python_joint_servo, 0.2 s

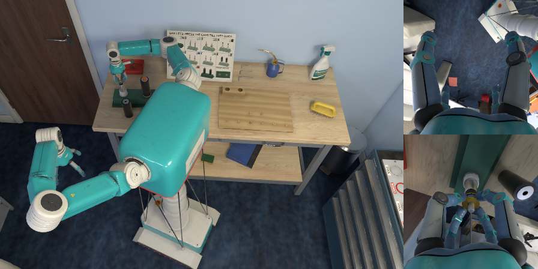R joints 57 60 -53 87 80 -91 -55, 506 -354 177, 0 1 -100, 0 100 1, 26, tips 0 -20 123, 20 0 123, 0 20 123, -20 0 123. L joints 148 91 -127 133 -57 80 -35, 291 307 391, 0 1 -100, 1 -100 -1, 126, tips 0 73 123, 73 0 123, 0 -73 123, -73 0 123. Torso joints 599. Base. Camera -418 675 1552, 21 -53 -83, -91 -40 3
right.servo_j([1.000, 1.039, -0.919, 1.510, 1.388, -1.591, -0.952])
right.gripper.move(0.026)
right.move_thumb(0.000, -0.020, 0.123)
right.move_index(0.020, 0.000, 0.123)
right.move_middle(0.000, 0.020, 0.123)
right.move_ring(-0.020, 0.000, 0.123)
left.servo_j([2.585, 1.581, -2.225, 2.325, -0.997, 1.397, -0.602])
left.gripper.move(0.126)
left.move_thumb(0.000, 0.073, 0.123)
left.move_index(0.073, 0.000, 0.123)
left.move_middle(0.000, -0.073, 0.123)
left.move_ring(-0.073, 0.000, 0.123)
torso.move(0.599)
base.move(0.000, 0.000, 0.000)

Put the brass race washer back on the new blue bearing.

right.servo_j([1.001, 1.039, -0.918, 1.511, 1.389, -1.593, -0.951])
right.gripper.move(0.029)
right.move_thumb(0.000, -0.021, 0.123)
right.move_index(0.022, 0.000, 0.123)
right.move_middle(0.000, 0.022, 0.123)
right.move_ring(-0.022, 0.000, 0.123)
base.move(0.000, 0.000, 0.001)
